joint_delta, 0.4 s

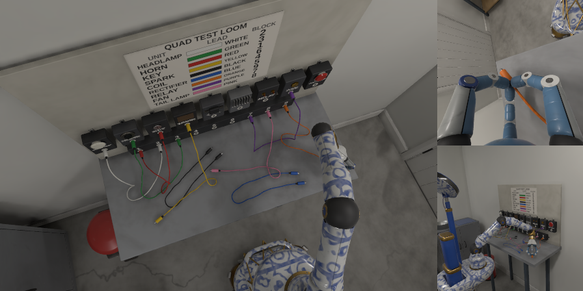R joints 22 45 -1 77 -35 81 -51, 454 -318 41, -48 -42 -77, 58 51 -64, 4, tips 0 -10 131, 10 5 133, -9 4 133. Torso joints 477. Base. Camera 325 255 1225, 30 -10 -95, -31 -95 0

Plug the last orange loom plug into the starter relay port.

R500493500495501511494496t500507497i490495493m510495493 B500500500
